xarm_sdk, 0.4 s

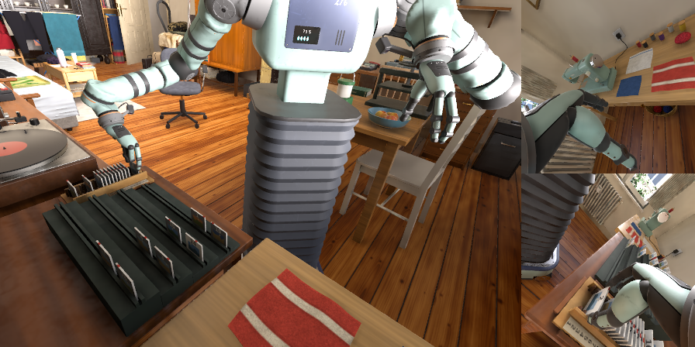R 103 -515 816, 0 -2 -100, 74 68 -1, 32, tips 13 9 105, 13 69 105, 5 38 53. L 388 113 1060, 0 0 -100, -100 0 0, 81, tips 13 10 103, 18 -89 104, 3 -90 105. Base. Camera 807 -256 1217, -84 15 -52, 13 99 7
right.set_servo_cartesian([103.4, -515.4, 815.7, -179.2, 0.8, 132.5])
right.set_gripper_position(336)
right.move_thumb(13.1, 9.1, 104.8)
right.move_index(12.9, 68.9, 105.2)
right.move_middle(5.3, 38.1, 52.5)
left.set_servo_cartesian([388.4, 113.2, 1059.9, 179.9, 0.0, -90.0])
left.set_gripper_position(850)
left.move_thumb(12.7, 10.3, 103.3)
left.move_index(17.8, -89.1, 104.3)
left.move_middle(3.5, -89.6, 105.2)
base.move(0.0, 0.0, 0.0)

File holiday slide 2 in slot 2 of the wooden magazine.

right.set_servo_cartesian([103.6, -515.1, 823.9, -179.1, 0.8, 132.5])
right.set_gripper_position(411)
right.move_thumb(13.1, 2.8, 104.8)
right.move_index(12.9, 74.7, 105.2)
right.move_middle(5.3, 38.1, 53.5)
left.set_servo_cartesian([388.3, 113.1, 1059.9, 179.9, 0.0, -90.0])
base.move(0.0, -0.1, 0.0)
